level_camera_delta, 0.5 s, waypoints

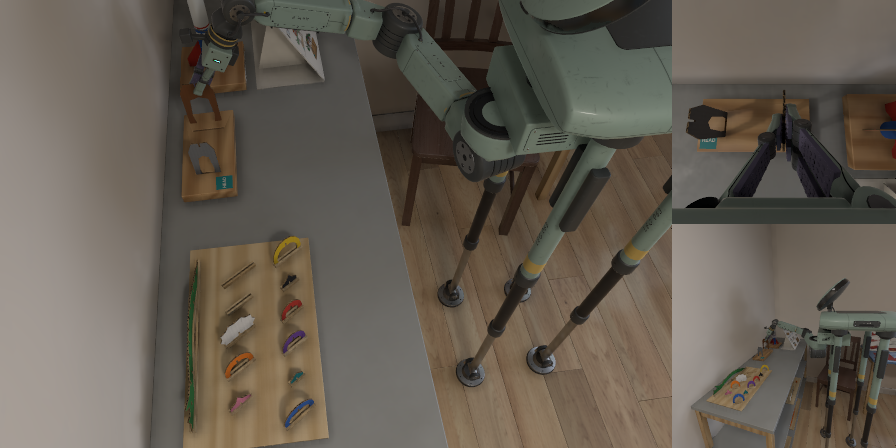R -345 894 976, -51 85 -8, -13 1 99, 3. Base. Camera 1065, -2 84 55, 100 2 0

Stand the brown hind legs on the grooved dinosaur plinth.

R500514500500500500497 B499500500
